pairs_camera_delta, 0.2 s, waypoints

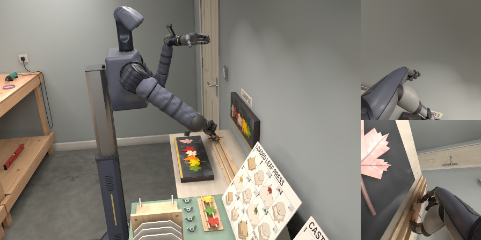R 209 98 1956, 69 65 32, -7 -38 92, 36, tips 16 12 124, 15 82 125, 6 43 74, -9 40 66, -22 39 60. L 106 -448 1861, 45 50 -74, -86 47 -20, 96, tips 15 12 123, 21 -106 124, 4 -106 125, -13 -107 122, -28 -104 102. Camera 857, -5 -93 -37

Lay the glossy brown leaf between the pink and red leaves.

R: position x=-6 y=+0 z=+1 grip=-1 thumb thumb_x=-1 thumb_y=+0 thumb_z=+1 index index_x=+0 index_y=+0 index_z=+0 middle middle_x=+0 middle_y=+0 middle_z=+0 ring ring_x=+0 ring_y=+0 ring_z=+0 little little_x=+0 little_y=+0 little_z=+1 | L: position x=+0 y=+0 z=+0
